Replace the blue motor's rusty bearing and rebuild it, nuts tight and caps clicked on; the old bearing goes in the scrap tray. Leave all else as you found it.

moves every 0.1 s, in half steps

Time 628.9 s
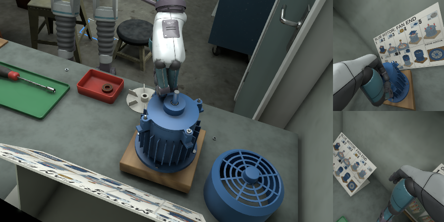C547 R408568360500600501496501400119t521486652i530630654m506630655e309551432 L513613369502600491482509598000t524454633i527429636m508447589e590561482

L498500501501504502500m500500496
L498500501501510502500m500500496
L500500500502528499500m500500496
L500502500503556500500
L501502502503572500500i501509496m501500496
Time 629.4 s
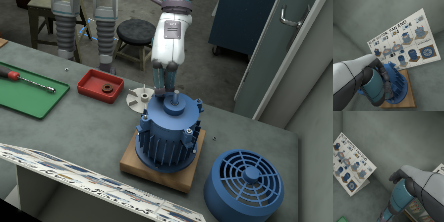C547 R408568360500600501496501400119t521486652i530630654m506630655e309550432 L513613369500600493505507600000t524454633i527429636m508446583e593557484

L503502500503572500500
L502502499506566501500m500499497e509466499
L502502499506564501500
L502500499504562499500
L502500499503564498500m500499499
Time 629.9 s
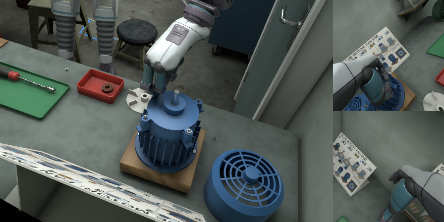C547 R408568360500600501496501400119t521486652i530630654m506630655e309550432 L513613369499600497562503578000t524454633i527429636m509445579e594550483

L500500497503566498500
L500500497503566498500
L500502497505572496500
L499502498505586494500e460526428
L499502498504594492500
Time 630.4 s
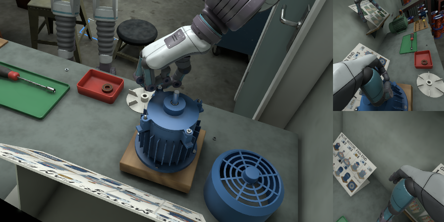C547 R408568360500600500496500400119t521486652i530630654m506630655e309550432 L513613369502600500598498522000t524454633i527429636m509445579e587556470

L499502498501592492500
L500502500500580493500
L500500500501562494500
L502500499502542496500
L502500499500522497500
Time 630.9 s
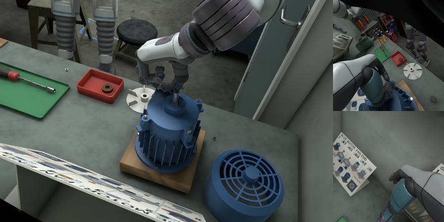C547 R408568360500600501496501400119t521486652i530630654m506630655e309551432 L512613369505600497590494458000t525455633i527430636m509445579e577560455

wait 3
Lt500494497i501506497
Lt500498499i500502499
L502502499t500501500i500499500
hold
Lt500502500i500499500
Lt500502500i500498500
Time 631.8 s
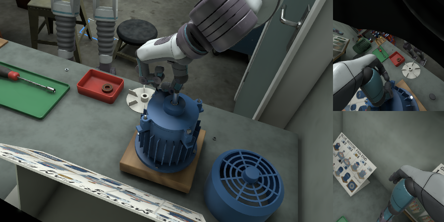C547 R408568360500600501496501400119t521486652i530630654m506630655e309551432 L512613368506600496589493455000t525455633i527429636m509445579e576560454

Lt500503500i499497500
Lt500502500i499497500
Lm500500501
Li500499500m500501507
L500500500500498500500
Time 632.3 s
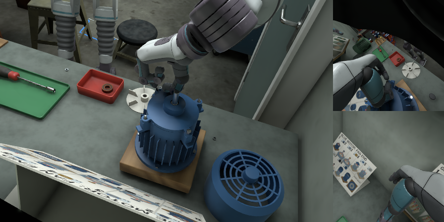C547 R408568360500600501496501400119t521486652i530630654m506630655e309551432 L513613368506600496589493455002t525458633i526425636m509445581e576560454

L500500500500492500500m500500507
L500498500501478502500m500500507e513492515
L502494499502446503500t499500500i500501499m500500507
L503492500501416504500
L505494504499402508500
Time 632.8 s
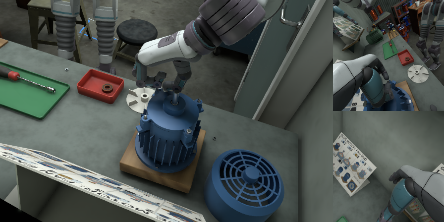C547 R408568360500600501496501400119t521486652i530630654m506630655e309550432 L513612368506600500599494492002t524458633i527426635m509446592e582558462

L505496504497400510500e557468590
L504498502494410509500
L501498502493424507500
L498502501493430507500
L498500501494432505500
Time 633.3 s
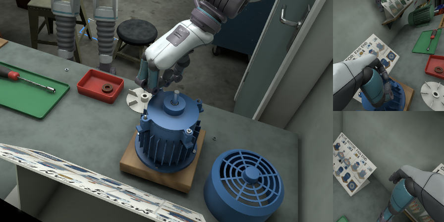C547 R408568360500600501496501400119t521486652i530630654m506630655e309550432 L513612369499600500576501565002t524458633i527426635m509446592e593551480

L500500503494434505500e512502538
L499500506494434502500e502534533
L499500506494434502500e492554526
L498500501493430500500
L498502501493424497500
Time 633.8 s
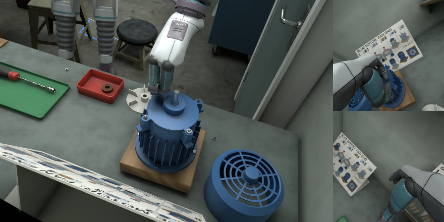C547 R408568360500600501496501400119t521486652i530630654m506630655e309550432 L513612369498600495523506597002t524458633i527426635m509446592e593559487

L498504501495432496500
L497504500496448498500
L497504500498468497500
L500502500498486497500
hold
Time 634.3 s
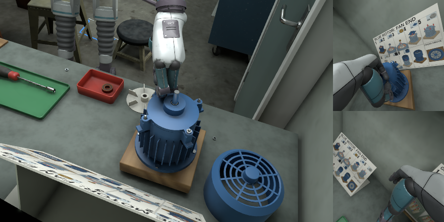C547 R408568360500600501496501400119t521486652i530630654m506630655e309550432 L513613369501600491482509598002t524458633i527426635m509446592e588568484

hold
hold
Lt500496500i500503500
Lt500495500i500504500
Li500504500
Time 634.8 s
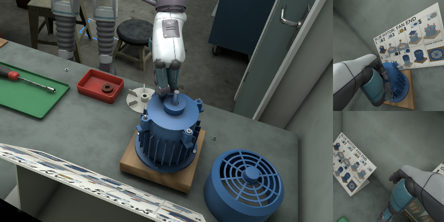C547 R408568360500600501496501400119t521486652i530630654m506630655e309550432 L513613369502600491482509598000t524455633i527428635m509446592e588569484

Lt500496500i500502500
Lt500497500i500499500
Lt501499499i501502499
L500502500t501497497i501506497m500500497
Lt501494496i501509496m500501496
hold
Lm500500496
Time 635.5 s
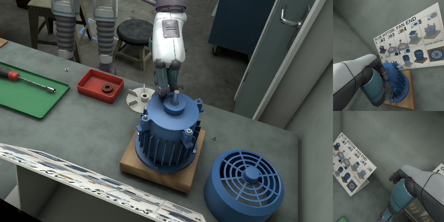C547 R408568360500600501496501400119t521486652i530630654m506630655e309550432 L513613369502600491482509598000t524454633i527429635m509446589e588569484

L498500501501504502500m500500496
L500500500501512502500m500500496
L500502500503532500500m500500496
L500502500504560499500
L502502499504576499500m500500496
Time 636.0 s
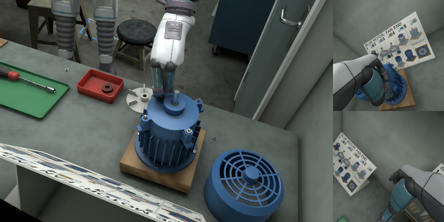C547 R408568360500600501496501400119t521486652i530630654m506630655e309550432 L513613369500600494515506599000t523454633i527429636m509446583e591563486

L502502499503574500500
L502502499504570502500
L502502499504568502500m500499498
L500502497504568499500
L500502497503570498500
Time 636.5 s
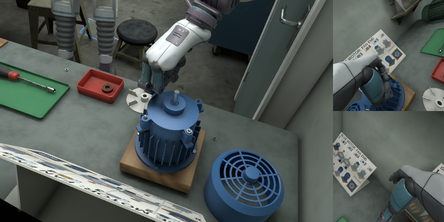C547 R408568360500600501496501400119t521486652i530630654m506630655e309550432 L513613369499600498572502570000t524454633i527429636m509445579e593557484

L500502497505572496500
L500502497505576496500
L499502498505588494500
L499502498504598492500
L497502500501594492500
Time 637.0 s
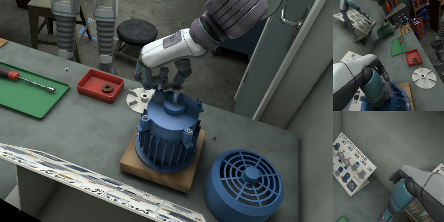C547 R408568360500600501496501400119t521486652i530630654m506630655e309550432 L513613369504600499600496497000t524454633i527429635m509445579e583564467

L497502500500584493500
L500502500501564494500
L500500500502544496500e474496460
L500500500502524496500
hold
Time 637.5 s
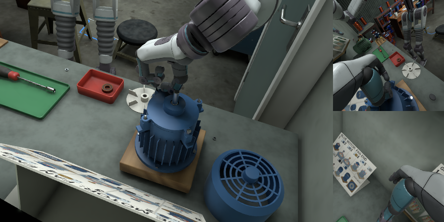C547 R408568360500600501496501400119t521486652i530630654m506630655e309550432 L512613369506600497589493455000t524454633i527429635m509445579e574565455

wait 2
Lt501494497i501506497m500499500
Lt500498499i500502499m500499500
Lt500501500i500499500m500501500
L502502499m500501500
Lt500502500i500499500
Lt500502500i500498500
Lt500503500i500497500
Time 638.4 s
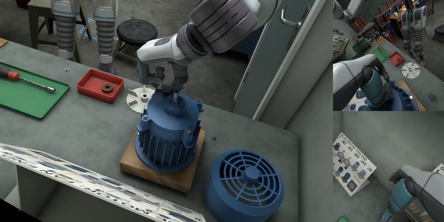C547 R408568360500600501496501400119t521486652i530630654m506630655e309550432 L513613368507600497589493455000t524456633i527428635m509445579e574565454

Lt500502500
L500500500500498500500m500500503
L500500500500492500500m500500507
L500498500500482503500m500500507
L500496500501450504500m500500508
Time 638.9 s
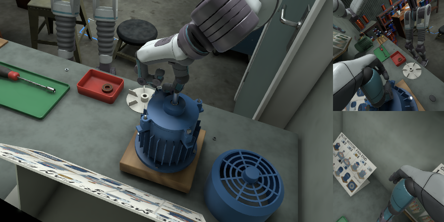C547 R408568360500600501496501400119t521486652i530630654m506630655e309550432 L513613368506600498592493461002t524458633i527425635m509446585e575565456

L503492500501416504500m500500507
L506492501499400506500m500500506e560480587
L504496502497398510500e561470592
L502498503494406509500
L502500503493418507500
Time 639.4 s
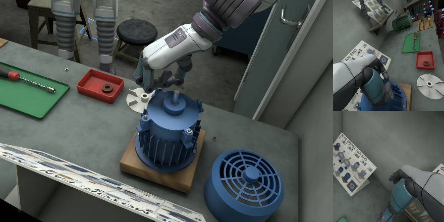C547 R408568360500600501496501400119t521486652i530630654m506630655e309550432 L513612369502600501590498544002t524458633i527425635m509446593e588560475

L500500503493424507500
L498500501492426506500e520500552
L498498504491428504500e501538546
L496502505492430503500e484574539
L500498503494428502500e468592528
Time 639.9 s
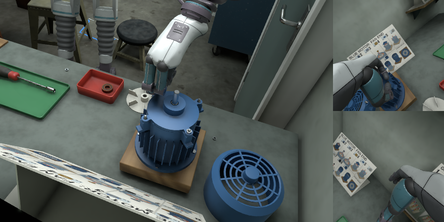C547 R408568360500600500496500400119t521486652i530630654m506630655e309550432 L513612369498600496542505591002t524458633i527425635m509446593e591565488

L500506503494422499500
L498504501495424496500
L497504500495440496500
L497504500498460497500
L498504501500480497500
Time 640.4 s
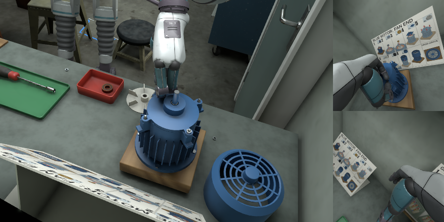C547 R408568360500600501496501400119t521486652i530630654m506630655e309550432 L513613369500600492485508598002t524458633i527425635m509446593e582583488

hold
hold
L500500500499500498500
hold
hold
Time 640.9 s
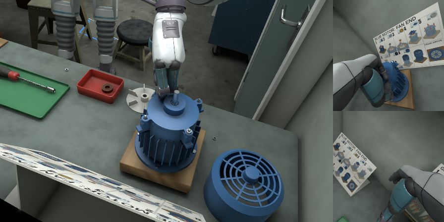C547 R408568360500600501496501400119t521486652i530630654m506630655e309550432 L513613369501600492482509598002t524458633i527425635m509446593e581584487

Lt500498500i500502500
Lt500495500i500505500
hold
Lt500496500i500505500
Lt500497500i500500499
Lt500500499i500503498
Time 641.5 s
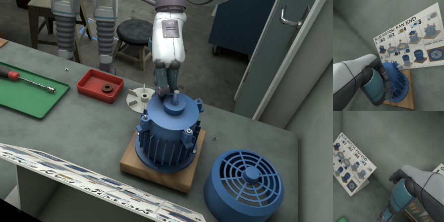C547 R408568360500600501496501400119t521486652i530630654m506630655e309550432 L513613369502600492482509598000t524453633i527428636m509446593e581584487

Lt501497498i501506497m500500497
Lt501494497i502509496m500501496
Lt501493497
Lt501493496i502509495m500500496
L500500500500502500500m500500496
L500500500500508500500m500500496
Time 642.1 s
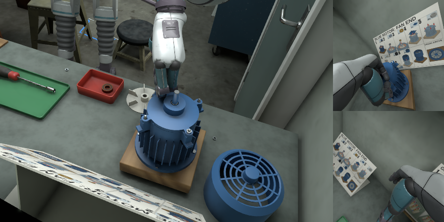C547 R408568360500600501496501400119t521486652i530630654m506630655e309550432 L513613369501600492483509598000t524453633i528429636m509446587e581584487

L500500500500522500500m500500496
L500502500503550500500
L502502499506574501500m500500496
L502500499504580502500e541424505
L502500499504576502500i501509496m500499497
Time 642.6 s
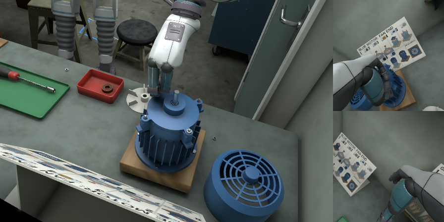C547 R408568360500600501496501400119t521486652i530630654m506630655e309550432 L513613369499600495531505595000t524454633i528429636m509446581e589571489

L502500499504572499500
L500500497504572499500
L500502497504574499500
L500502497505576496500
L500502497504582495500
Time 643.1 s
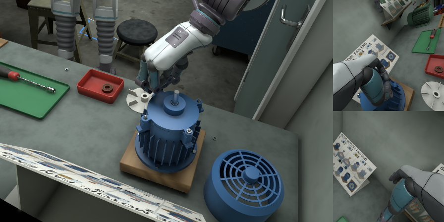C547 R408568360500600501496501400119t521486652i530630654m506630655e309550432 L513613369500600499584501553000t524454633i527429636m509445579e587568480

L499502498505592494500
L499502498504598492500
L499502498503594493500
L499502498503582493500e458490424
L499500498501562494500
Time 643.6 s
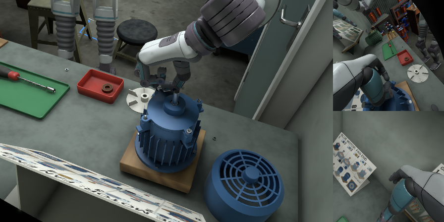C547 R408568360500600501496501400119t521486652i530630654m506630655e309550432 L513613369505600498596495473000t524454633i527429636m509445579e575571460

L500500500501542494500
L500500500500522497500
hold
Li502507496m500499499
Lt500493497i501506497
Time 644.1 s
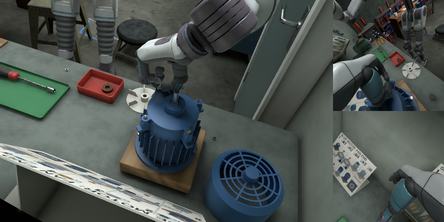C547 R408568360500600501496501400119t521486652i530630654m506630655e309550432 L512613369506600496589493455000t524454633i527429636m509445579e572570455

Lt500496498i500504498
Lt500499500i500501500m500501500
Lt500501500i500499500m500501501
hold
L502502499t500502500
Lt500502500i499498500
Lt500503500i499497500
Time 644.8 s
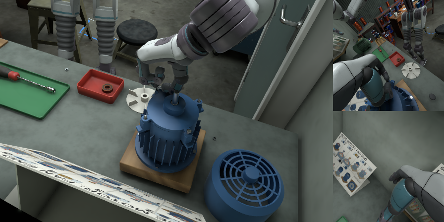C547 R408568360500600501496501400119t521486652i530630654m506630655e309550432 L513613368506600497589493455000t524456633i527428636m509445579e572570455

Lt500502500
Li500498500m500500503
Lm500500507
L500500500500498500500m500501509
L500500500500492500500m500501509
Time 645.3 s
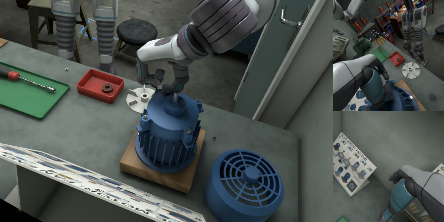C547 R408568360500600501496501400119t521486652i530630654m506630655e309550432 L513613368506600497589493456002t524458633i527425636m509446586e572570455

L500498500500478500500i500501500
L500496500501446502500m500500504
L503492500502414506500e549492568
L506494501499400508500e560484587
L504496502497398510500
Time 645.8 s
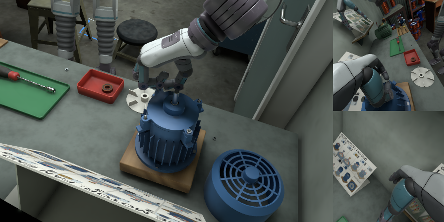C547 R408568360500600501496501400119t521486652i530630654m506630655e309551432 L513612368505600501599495511002t524458633i527426636m509446593e581568468

L502498503494406509500
L501498502493418507500
L500500503493426507500
L498500501492426506500e519498553
L498500504492426503500e495544548
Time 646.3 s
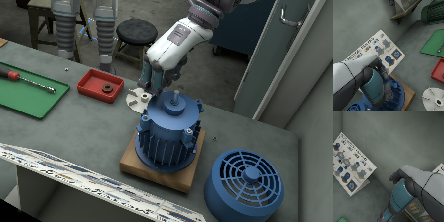C547 R408568360500600501496501400119t521486652i530630654m506630655e309550432 L513612369498600499563502578002t524458633i527426636m509446593e591564485

L498500504492424503500e470588541
L498504504493422500500e460594526
L500506503494420499500
L498504501495428496500
L496506501496446495500
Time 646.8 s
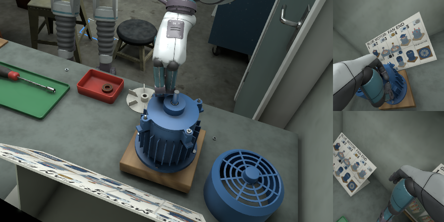C547 R408568360500600501496501400119t521486652i530630654m506630655e309550432 L513612369499600493497507600002t524458633i527426636m509446593e581584490

L497504500498466497500
hold
L501502502500496497500
hold
hold
